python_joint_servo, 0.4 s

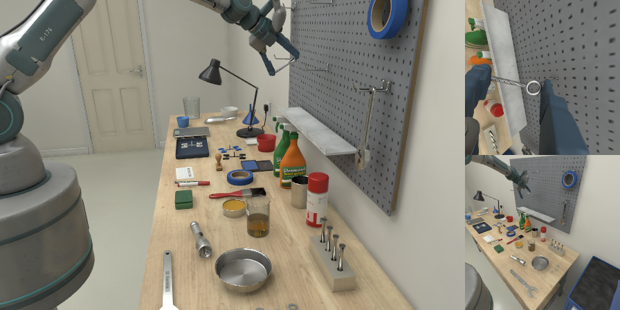R joints 20 38 70 152 -21 -24, 814 -329 532, 68 -43 -60, 15 -72 68, 82. Torso joints 448. Camera -217 -880 644, 73 58 -37, 61 -79 -3
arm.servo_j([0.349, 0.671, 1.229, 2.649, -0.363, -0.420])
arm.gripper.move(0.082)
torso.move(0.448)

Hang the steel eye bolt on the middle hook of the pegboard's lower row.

arm.servo_j([0.360, 0.701, 1.182, 2.639, -0.334, -0.491])
arm.gripper.move(0.072)
